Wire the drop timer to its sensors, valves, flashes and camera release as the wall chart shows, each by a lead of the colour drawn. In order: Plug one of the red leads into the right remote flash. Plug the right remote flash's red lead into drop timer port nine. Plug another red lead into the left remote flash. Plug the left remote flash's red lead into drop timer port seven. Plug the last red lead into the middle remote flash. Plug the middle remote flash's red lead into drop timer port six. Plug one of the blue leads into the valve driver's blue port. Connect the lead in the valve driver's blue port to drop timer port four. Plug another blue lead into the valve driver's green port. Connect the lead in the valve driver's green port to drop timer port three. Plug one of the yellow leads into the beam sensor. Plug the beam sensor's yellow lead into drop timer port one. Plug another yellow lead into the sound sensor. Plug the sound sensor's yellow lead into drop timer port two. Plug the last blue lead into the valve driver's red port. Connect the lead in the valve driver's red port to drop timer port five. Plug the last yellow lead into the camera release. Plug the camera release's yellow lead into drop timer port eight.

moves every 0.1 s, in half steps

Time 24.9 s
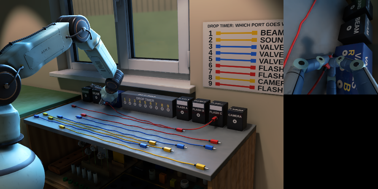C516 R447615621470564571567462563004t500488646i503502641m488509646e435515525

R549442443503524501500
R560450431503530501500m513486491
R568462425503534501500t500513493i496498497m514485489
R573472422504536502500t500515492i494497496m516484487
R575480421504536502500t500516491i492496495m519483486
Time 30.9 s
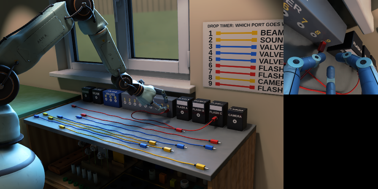C516 R520606561570559539568460438024t500480646i517510646m482510647e444495506

R496494479499538503500
R499496479498538501500
R500498481498538501500
R501500480498538501500
R500500478498538501500
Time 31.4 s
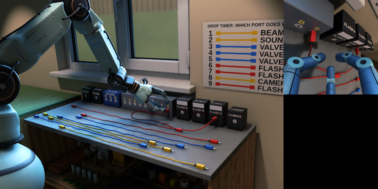C516 R521606555578561512543461419024t500480646i517510646m482510647e440495509

R503502479499538503500
R504502481499538503500
R506504480499538503500
R506506480499538503500
R506506480498538501500
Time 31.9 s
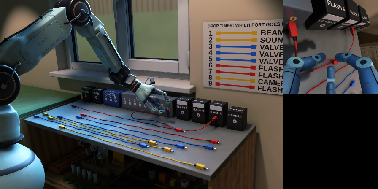C516 R522606548576563484513461409024t500480646i517510646m482510647e439500513

R506508480498538501500
R509508480501536502500
R511510481501538502500
R511512481501536502500
R511516481501532502500
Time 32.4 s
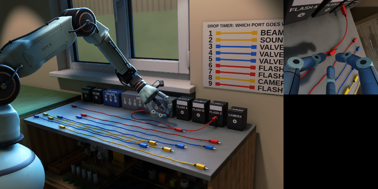C516 R524609542566564461483462409024t500480646i517510646m482510647e443509517

R513516480500526500500
R515518479498518501500
R514518484500510500500
R508514490
hold
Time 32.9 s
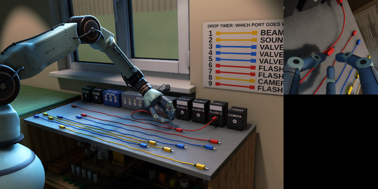C516 R526613538560565453472462412024t500480646i517510646m482510647e446516518

hold
hold
R509504492
R518508484500502500500
R527520475498504501500
R531528471498504501500
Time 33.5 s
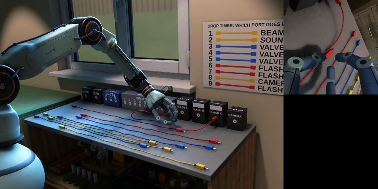C516 R530616535559565452471461412024t500480646i517510646m482510647e449518517

R525530477
R516528485
R508522490
R504516495
hold
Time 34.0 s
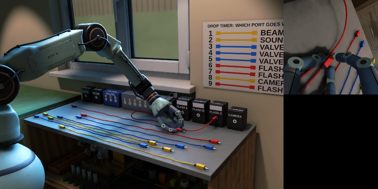C516 R534622531559564451470461413024t500481646i517510646m483511647e452523516

R500504500500502500500
Rt500504501i497498500m504497500
R500504500500500500500t500508501
Rt500503501i496498500m504496500
Rt500504500i496498500
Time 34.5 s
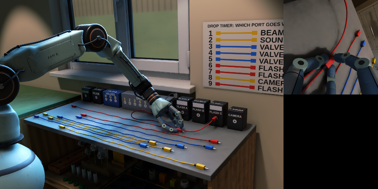C516 R534622531559564451469462413015t500486647i514508646m486509647e452523516

Rt500499500i496498500m500499499
Ri496498500
Rt500507497i493496496m510493495
Rt500514494i486492491m518488490
Rt500519490i481489486m524485485
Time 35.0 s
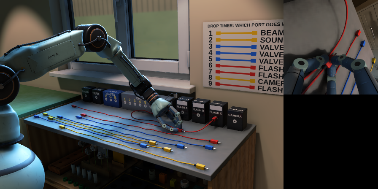C516 R534622531559564451469462413007t500488646i506504643m489509646e452524516

Rt500513493i491494493m516488490
Rt500513493i491494494m517487489
Rt500514492i490494493m519486487
Rt500515491i489493492m520485486
R500498500t500515492m520486487
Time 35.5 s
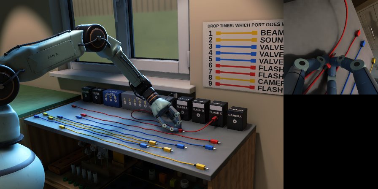C516 R534622531559564451469461413005t500489646i504503642m489509646e452524516

R498486501i489493493
R498472504500496500500t500514492m519486487
R497466507500488500500
R495468508499478498500t500514493i491495494m518486488
R495474508499470498500
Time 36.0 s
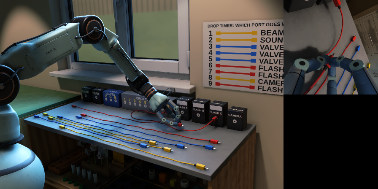C516 R533615532565564458479461410004t500489646i503502642m489509647e450516514

R495480508499464498500t500513493i492496494m517487488
R495484508499462498500t500512493i493496495m517487489
R494486509499462498500i494496496m516488490
R497488509501464497500t500511494
R497488509501464497500
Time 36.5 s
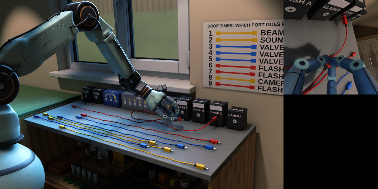C516 R532611535577562482510461409004t500489646i504502642m489509647e447504510

R497490509501464497500
R498490511500462496500
R499494513501462497500
R497496514499464498500
R499496513501464497500
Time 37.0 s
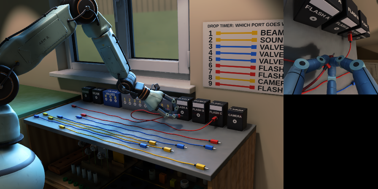C516 R532609540580560509540459418004t500489646i504502642m489509647e447498505

R500496514501462497500
R501500513501462497500
R503502515501462497500
R503502515502462499500
R503504515502462499500
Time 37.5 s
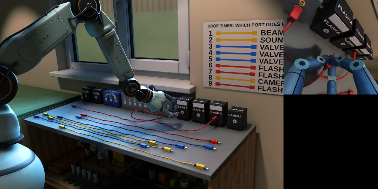C516 R532609544573558536564459436004t500489646i504502642m489509647e451497500

R504506514503462498500
R506506513503462498500
R507506515503462498500
R508508516502462496500
R510510515503466498500
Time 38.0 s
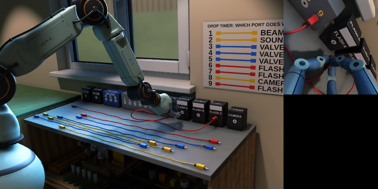C516 R533611549558556560582458460004t500489646i504502642m489509647e457500495

R511512517502472499500
R512514519502480499500
R511514517502490499500
R506508510500496500500
R502502503500498500500
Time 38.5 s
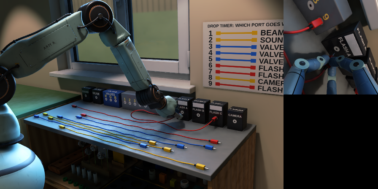C516 R535614553550555567586458470004t500489646i504502642m489509647e462506493

hold
hold
R500500504502502499500t500514493i492495495m518487488
R503500508503504498500t500516490i488493491m522485484
R501500509503504498500t500517490
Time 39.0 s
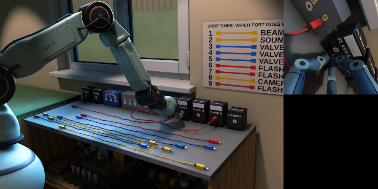C516 R535614554552553567585458468004t500489646i503502642m489510647e462506494

R502500506503504498500
R500500504m522484484
hold
hold
hold
R501502502504500500500
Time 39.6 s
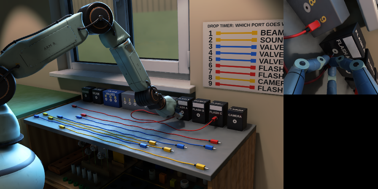C516 R535614555553552567584457467004t500489646i503502642m489510647e462507495

R504504502508502497500
R505502504
R505500508
R508498512
R508500512
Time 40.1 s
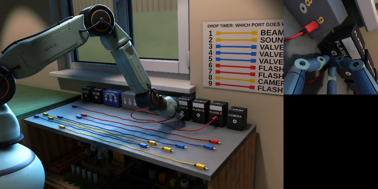C516 R537614556554549568583457465003t500489646i503502642m489510647e462509495

R508502512
R511502514
R514500517
R512500516
R514502517
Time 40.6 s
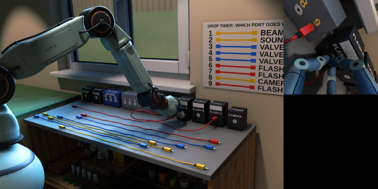C516 R538614558554550568583458465003t500489646i503501641m489509647e463510496

R514502517
hold
hold
R506502506t500509495i494497496m512492493
R500502500t500500501i499500500m501500500
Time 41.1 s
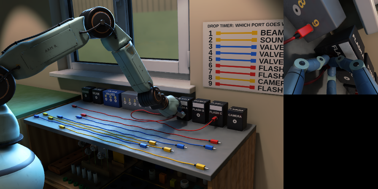C516 R539614559554550568583457465004t500489646i503502641m488509647e463510496

R499502498t500498500i502501500m498501500
R499500498t500496500i504502500m497501500
R491490494t500493499i509505501m495502499
R479478490500498500500t500492500i510506504m494501499
R455466493498492501500t500495500i509505504m495500499
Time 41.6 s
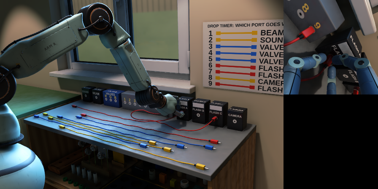C516 R535611558553550569584457466021t500480646i512507643m482512646e462507496

R435460502498482501500t500498501i507504504m496499500
R418462517498474501500m500499500
R405468530497468502500
R402476539497464502500m502499500
R400482545497464502500
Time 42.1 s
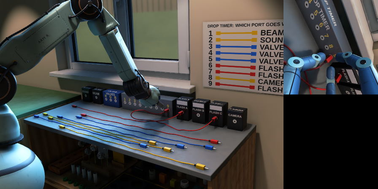C516 R511603565533552579590458490025t500479647i517510646m481511646e454495495

R403488548497464502500
R402490551497464502500i501501500
R403492553496462500500
R404494554496464500500
R404496557497464502500
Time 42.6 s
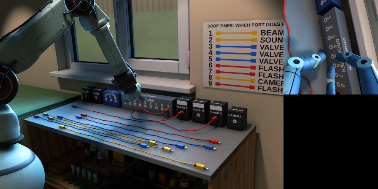C516 R485601580507555583589458520025t500479647i518510646m482510646e446491500

R404498557497464502500
R405500556496464500500
R406502558496464500500
R407504559496464500500
R407504559497464499500
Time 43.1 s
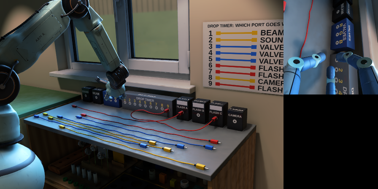C516 R459601596480559578577460550026t500479647i518511646m482510646e440493508

R409506558497464499500
R407506559497466499500
R407510562497466499500
R409510561496466498500
R410514560496466498500
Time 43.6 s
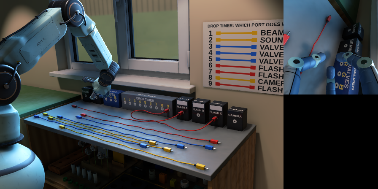C516 R433604612457562566556461573026t500479647i518511646m482510646e433500518

R410516563497464499500
R411520562497466499500
R415522560498468497500
R425526553499472498500
R434528545499476498500
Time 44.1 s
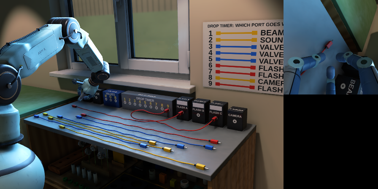C516 R411610628441564548531463587026t500479647i518511646m482510646e425516531

R454526532
R472520520502496499500
R487512509
hold
hold
hold
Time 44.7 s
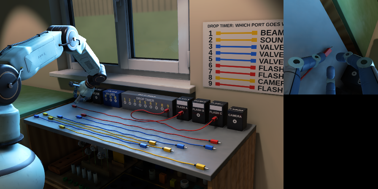C516 R405614631440565546527462588026t500479647i518511646m482510646e421524534

R493506507
R484512512
R478522517501500502500
R477530520501498502500
R481532515
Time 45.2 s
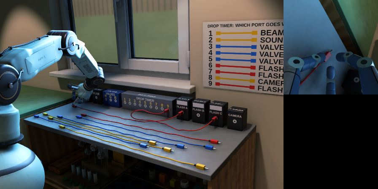C516 R401618635439564546527462589026t500479647i518511646m482510646e419530537

R487526509
R492520505
R497514502
R498508501
hold
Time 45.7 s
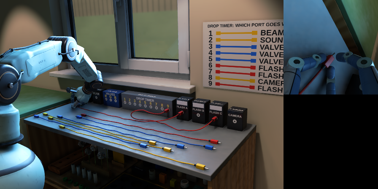C516 R399622636438564546527462589024t500481646i518511646m482511646e418534538

Rt500504500i496497500m504497500
R501506502i491495500m508495500
Ri494496500m505496500
Rt500503501i496497500m504497500
Rt500502500i497498498m504497498
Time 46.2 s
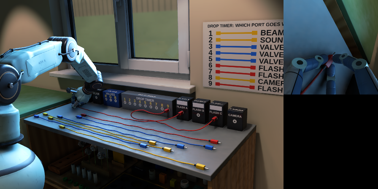C516 R399623636439564546527462589012t500486646i511506646m487508647e418535538

Rt500508496i489494493m513492492
Rt500514492i482490487m520487486
Rt500515491i483490488m520486485
Rt500509495i493496496m513489491
Rt500511494i492495495m515487489
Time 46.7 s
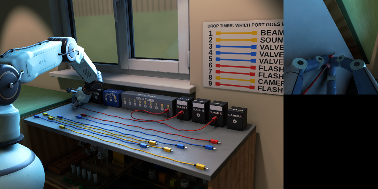C516 R399623636439564546527462588005t500487645i504503642m489508646e418535538

Rt500513493i490494494m517486487
Rt500515491i488493492m519485485
hold
R502500499m519484485
R505488497t500514492
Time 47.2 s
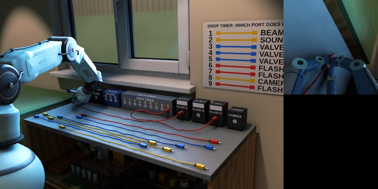C516 R399622636439564546527462588004t500488645i504502642m490508646e418534538

R509472492500502500500
R521456481500508500500t500509495i496498498m513487491
R538448471500516500500
R557446456501526502500t500511495m514486490
R569454444501534502500t500510494i497499498m513487490
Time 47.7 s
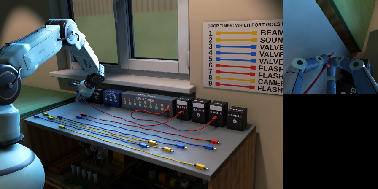C516 R409610629446563556541461583004t500487645i503501642m489507646e422517532

R575464440501536502500
R578472440501536502500t500512493i495498497m514485488
R580480439501538502500t500511495i497499499m512486490
R580484439501538502500t500512494i496499498m513486489
R578488440503536501500t500511494i498500499m512486490
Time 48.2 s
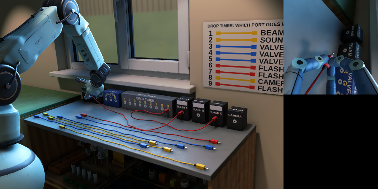C516 R431604612468561573567461563004t500486645i503501641m489507646e427498520

R583490440503536501500
R583494440500536500500t500512494i497499499m513485490
R584496441500538500500t499514493i495498498m515484488
R581498445503538501500t499515492i493497496m517483486
R581500445503536501500t499516491i492496495m518482485
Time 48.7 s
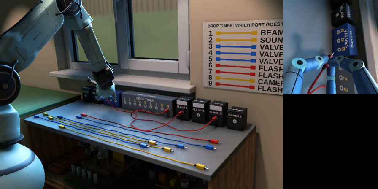C516 R454602596494559581585460535004t500487645i503501642m489507646e432491511

R584504446502536499500t499514492i495498497m515483487
R584506446502538499500t499512493i498500499m513485488
R585508448503538498500t499514492i496499498m515483487
R585510450503538498500t499516491i494497496m517482485
R585512455502538499500i493497496m518482484
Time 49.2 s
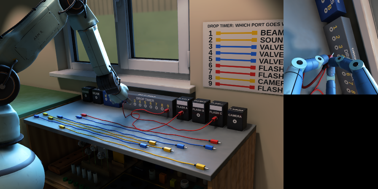C516 R477604582522557579591459504004t500487645i503501641m489507646e438490506

R587516458502538499500t499517490
R589522462502538499500t499517490i494497496
R589526469503538498500
R582530483503532498500
R569534496502526499500t499517490i495497497m518481484
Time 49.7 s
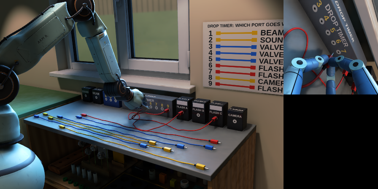C516 R501611573546555570587459474004t500487645i503501641m489507646e445496506

R546530509
R523522514499506498500
R511510510t500513494i491495494m518490489
R503502505t500510495i494497496m515491491
hold
